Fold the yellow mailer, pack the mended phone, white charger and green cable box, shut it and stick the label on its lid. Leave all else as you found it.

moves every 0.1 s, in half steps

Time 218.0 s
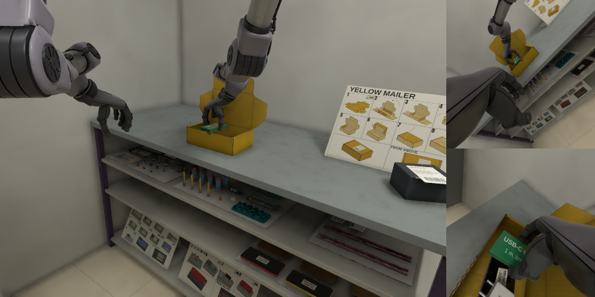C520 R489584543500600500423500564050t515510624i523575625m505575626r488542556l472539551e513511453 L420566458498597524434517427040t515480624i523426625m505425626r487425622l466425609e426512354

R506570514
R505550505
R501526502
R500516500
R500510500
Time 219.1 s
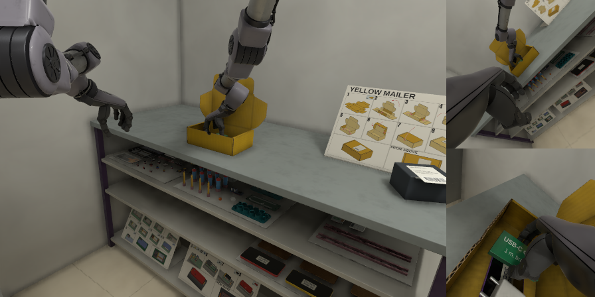C520 R490597545500600500423500564050t515510624i523575625m505575626r488542556l472539551e514504464 L420566458498597524434517427040t515480624i523426625m505425626r487425622l466425609e426512354

Rt500504500i500498500m500498500
Rt500499500i500501500m500501500l500499500
Rl500499500
Ri500501500m500501500
Rt500499500i500501500m500501500
Rt500497500i500503500m500503500
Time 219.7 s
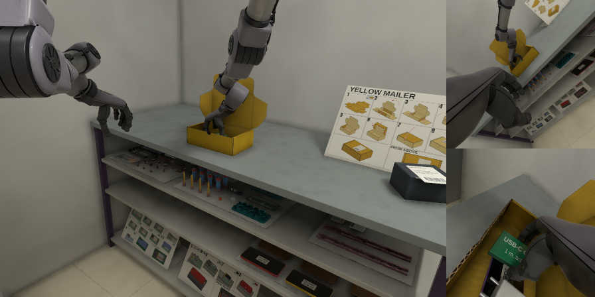C520 R490597545500600500423500564054t515508624i523577626m505577626r488542556l473539551e514505464 L420566458498597524434517427040t515480624i523426625m505425626r487425622l466425609e426512354

Rt500494500i501508500m500508500r500499503l500500502
Rt500493500i501512500m500512500r500499505l500499505
Rt500496500r500499505l500499506
Rt501500500r500499506l500499505
Rt501502500r500499505l500500504
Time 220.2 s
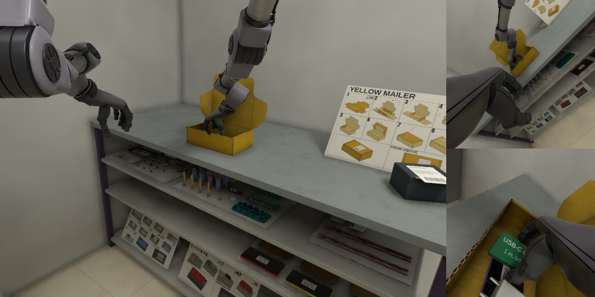C520 R490597545500600500423500564072t514502624i524589626m505589626r488541561l473538556e514505464 L420566458498597524434517427040t515480624i523426625m505425626r487425622l466425609e426512354

Rt500503500r500499504
Rt500502500
R500496500
R500484500
R499470498
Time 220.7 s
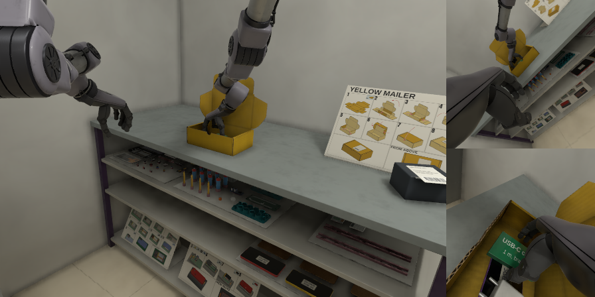C520 R490595545500600500423500564070t515504624i524589626m505590626r489540566l473538559e514506462 L420566458498597524434517427040t515480624i523426625m505425626r487425622l466425609e426512354

R496442491
R493414481500498500500
R513418456505488504500
R542446425512470510500
R568470399517456513500
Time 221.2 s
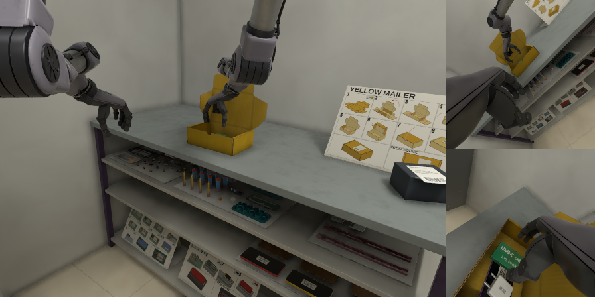C520 R493577536497600505417495556070t515504624i524589626m505590626r489540566l473538559e518517443 L420566458498597524434517427040t515480624i523426625m505425626r487425622l466425609e426512354

R574482394521452514500
R573486396522450517500
R578488395522448517500
R582490396522446517500
R579490398522448519500
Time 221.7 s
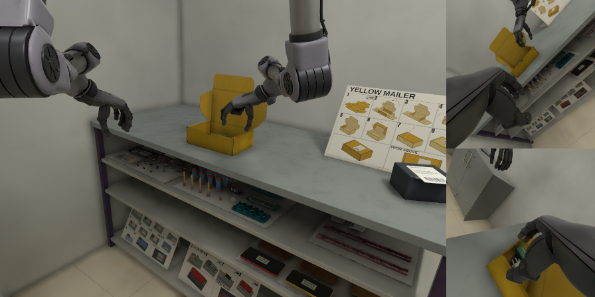C520 R511573511481596519404478516070t515504624i524589626m505590626r489540566l473538559e550520420 L420566458498597524434517427040t515480624i523426625m505425626r487425622l466425609e426512354

R580490396522448519500
R579490398520448516500
R558490427515462513500
R527494470506484508500
R506500493
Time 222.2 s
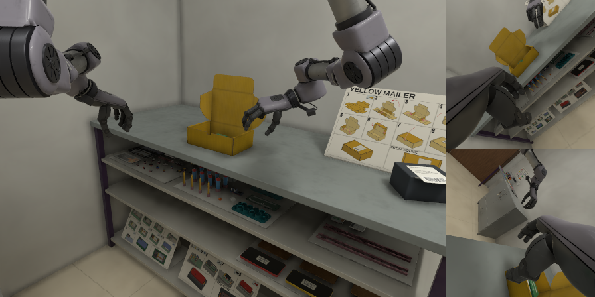C520 R529570488459588523410466471070t515504624i524589626m505590626r489540566l473538559e576509411 L421566458498597524434517427040t515480624i523426625m505425626r487425622l466425609e426512354

hold
hold
hold
B501501499
B504503493
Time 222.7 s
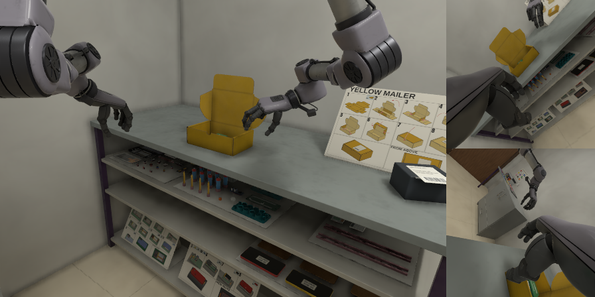C520 R529570488459588523410466472070t515504624i524589626m505590626r489540566l473538559e576509412 L420566458498597524434517427040t515480624i523426625m505425626r487425622l466425609e426512354

B509508482
B516513470
B523518459
B528522448
B533526439
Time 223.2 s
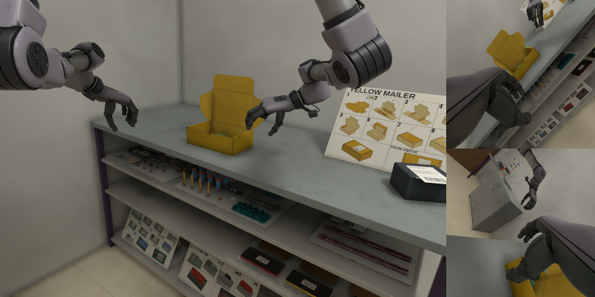C520 R532570489463588528407466485070t515504624i524589626m505590626r489540566l473538559e569509408 L420566475502597524424517437040t515480624i523426625m505425626r487425622l466425609e413512369

B537528433
B540530428
B543531423
B544532421
B543532422
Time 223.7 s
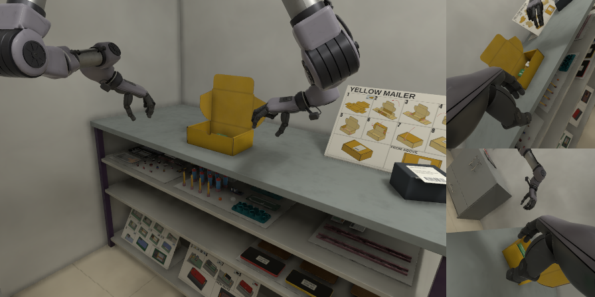C520 R538570491472588538407466511070t515504624i524589626m505590626r489540566l473538559e551509402 L427566509508597523410517461040t515480624i523426625m505425626r487425622l466425609e391512407

B541531425
B539530429
B536527434
B533525440
B527521451
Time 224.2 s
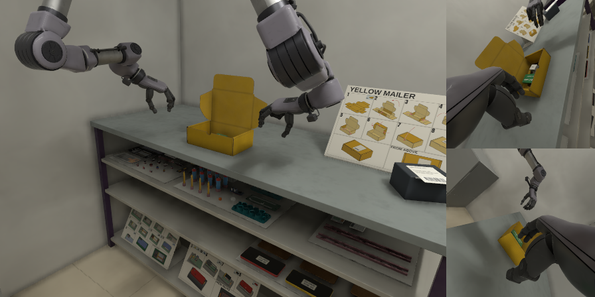C520 R543570491481588543412466532070t515504624i524589626m505590626r489540566l473538559e534509401 L438566533513597520403517482040t515480624i523426625m505425626r487425622l466425609e380512448

B522517460
B515512472
B508507484
hold
hold
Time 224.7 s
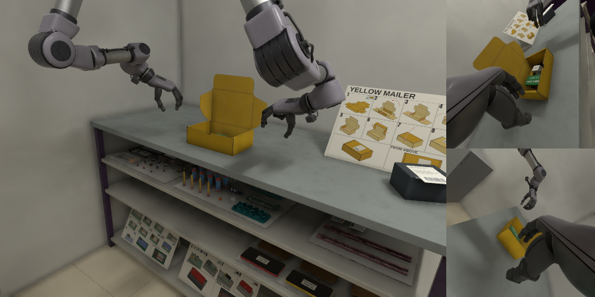C520 R545570490485588544415466540070t515504624i524589626m505590626r489540566l473538559e527509402 L445566542515597519402517491040t515480624i523426625m505425626r487425622l466425609e379512463

hold
hold
hold
Rt500499500i500501500r500500501
Rt500494501i501506501m500504500r500499510l500498503
Rt500488500i501509500m500510500r500505533l501497521
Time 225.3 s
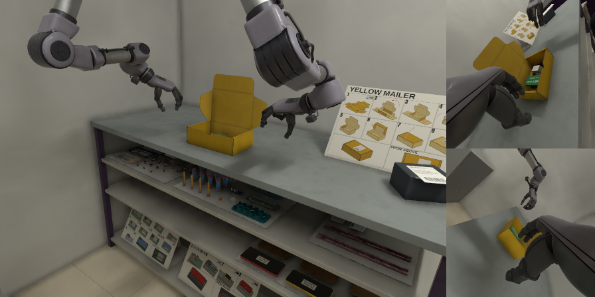C520 R545570490485588544415466540077t515501625i525594626m505592626r489539572l473537561e527509402 L445566542515597519402517491040t515480624i523426625m505425626r487425622l466425609e378512462

Rt500486499i501514499m500514500r498536553l497518544
Rt500489498m500513499r495562545l489554543
Rr496553524l488561524
Rr497531503l491542503
Ri500501500m500501500r499515498l496518495
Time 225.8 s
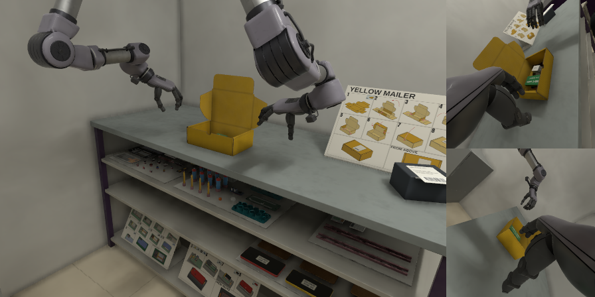C520 R545570490485588544415466540096t515488623i526605624m505606625r485599623l462595607e527509402 L445566542515597519402517491040t515480624i523426625m505425626r487425622l466425609e378512462

hold
Rl499505498
hold
R508502515504496501500t500508501i500497501m500496500r500497500l503488505 L511504499507514496500
R521506543513488506500t500512501i499493501m500493500r501493500l502492504 L527510499525538486500
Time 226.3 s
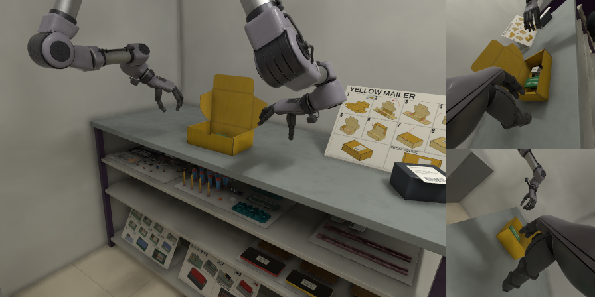C520 R546571492484587546415464538096t515492624i526604625m505605625r484605622l462594607e528509404 L447567542519596522402519500040t515480624i523426625m505425626r487425622l466425609e378512463

R530506569519480507500t500514501i499490501m500490500r501490500l502492503 L541516503537554479500
R532506576521480508500t500512500i499490500m500489500r501489500l501496501 L545516504540558478500
R529506573519482507500t500511500i499490500m500489500r501489500l502493501 L547522503539558480500
R526504570513486506500t500511500i499490500m500489500r501489500l502491501 L549530502539554480500
R522502569508490502500t500511500i499489500m500489500r501490500l502490500 L552544508537538488500
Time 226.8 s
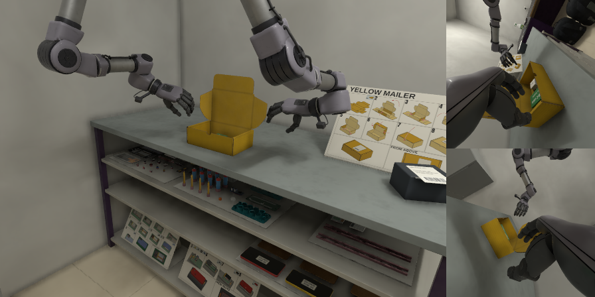C520 R552572510470577556413454518066t515509624i524589626m505589625r485589622l464584609e534513434 L459572543547580536418525551040t515480624i523426625m505425626r487425622l466425609e377516474

R515500563504496501500t500511500i499489500m500489500r501489500l501495500 L550562514531510501500
R513500556t500504500i499489500m500489500r501489500l501495500 L548574522528494510500
R512500553t500502500i500495500m500495500r500495500l501496500 L541574530527494516500
R511500557t500502500i500495500m500495500r500495500 L540570543522494517500
R511500557i500498500m500499500 L540564549515494515500
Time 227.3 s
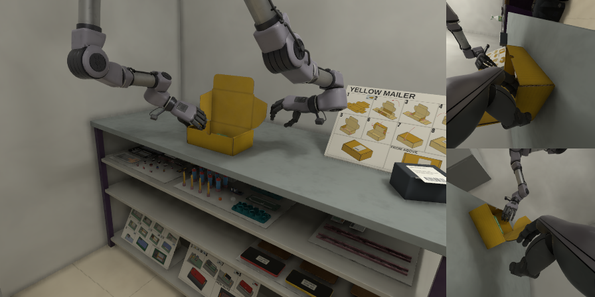C520 R555572528468576557413453515043t515518624i523575626m505576625r487576622l466575609e538508454 L472591553540572556417503556040t515480624i523426625m505425626r487425622l466425609e397520477

R506500543t501507499i500496499m500498499 L531550538509494511500
Rt500501500i500499500m500499500 L515522519
R499502502t500502500i500498500
Rt500498501i500501501
Ri500501500
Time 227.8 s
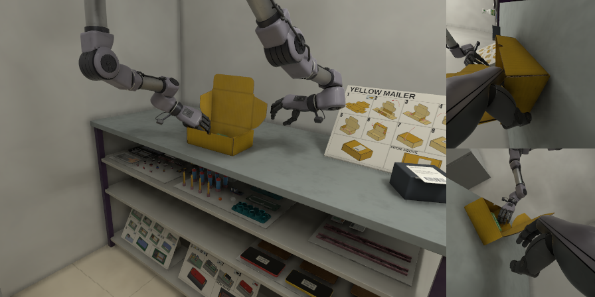C520 R556572532469576556413453516039t515520624i523573626m505574625r487574622l466575609e540504462 L475596557537572559416498554040t515480624i523426625m505425626r487425622l466425609e403521481

L499500502
hold
hold
L498500499
hold
hold
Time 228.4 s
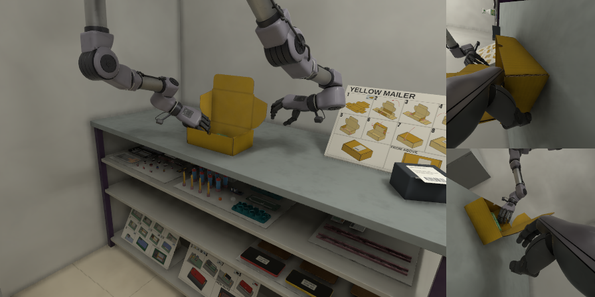C520 R556572532469576556413453516040t515520625i523574625m505574625r487574622l466575609e540504462 L474596557537572559416498554040t515480624i523426625m505425626r487425622l466425609e403521481

hold
Lt500499500i500501500m500502500r500502500l500502500
Lt500495500i500505500m500506500r500505500l501505500
Ll501505500
Lt500496500i500505500m500506500r500505500l501505500
Lt500496500i500505500m500506500r500505500l501505500
Lt500496500i500505500m500506500r500505500l501505500
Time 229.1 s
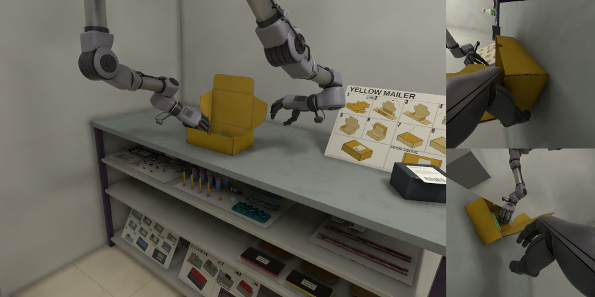C520 R556572532469576556413453516040t515520625i523574625m505574625r487574622l466575609e540504462 L474596557537572559416498554028t515475624i522432625m505433626r487432622l467431609e403521481

Lt500496500i500505500m500506500r500505500l501505500
Lt500496500i500505500m500506500r500505500l501505500
Lt500496500i500505500m500506500r500505500l501505500
Lt500496500i500505500m500506500r500505500l501505500
Lt500496500i500505500m500503500r500505500l501505500
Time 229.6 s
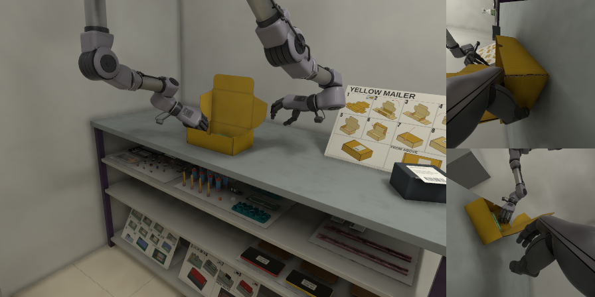C520 R556572532469576556413453516040t515520625i523574625m505574625r487574622l466575609e540504462 L474596557537572559416498554014t515469624i522440625m505442626r488440622l469439609e403521481

Lt500495500i500505500m500500499r500505500l501505500
L498500501t500495500i500505500m500500499r500505500l501505500
Lt500495500i500501500r500505500l501505500
L498504501t500498499i500502499m500502499r500502499l501504500
L499510502t500493497i500504498m500503499r500503499l500501500
